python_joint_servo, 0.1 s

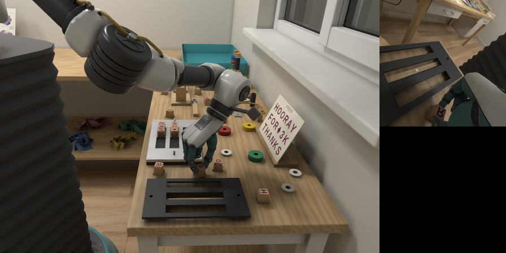R joints -8 55 78 70 -109 -159, 180 -552 31, 0 0 -100, -86 51 0, 8, tips 15 30 124, 15 62 125, 6 44 71, -10 40 63, -21 40 56. Torso joints 417. Base. Camera -384 -811 473, 79 41 -46, 47 -88 2
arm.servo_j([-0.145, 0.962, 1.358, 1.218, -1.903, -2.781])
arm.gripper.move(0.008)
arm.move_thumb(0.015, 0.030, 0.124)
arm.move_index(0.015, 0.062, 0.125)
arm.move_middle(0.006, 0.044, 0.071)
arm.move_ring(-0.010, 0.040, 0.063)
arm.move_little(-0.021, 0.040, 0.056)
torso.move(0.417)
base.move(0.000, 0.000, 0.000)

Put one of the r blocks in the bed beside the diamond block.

arm.servo_j([-0.161, 0.982, 1.377, 1.245, -1.898, -2.768])
arm.gripper.move(0.000)
arm.move_thumb(0.016, 0.045, 0.120)
arm.move_index(0.017, 0.050, 0.121)
arm.move_middle(0.006, 0.044, 0.069)
arm.move_ring(-0.010, 0.040, 0.060)
arm.move_little(-0.020, 0.041, 0.055)
